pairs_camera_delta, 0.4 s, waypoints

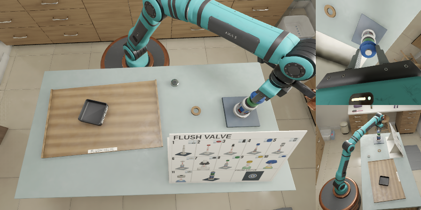R 384 -36 668, 2 36 93, 73 -64 23, 42. Base. Camera 1688, -3 -37 -93

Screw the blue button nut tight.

position x=+1 y=+1 z=-1 rotation rx=-1.2 ry=-12.5 rz=-33.1 grip=+18 | base forward=+0 left=+0 turn_left=+0.0
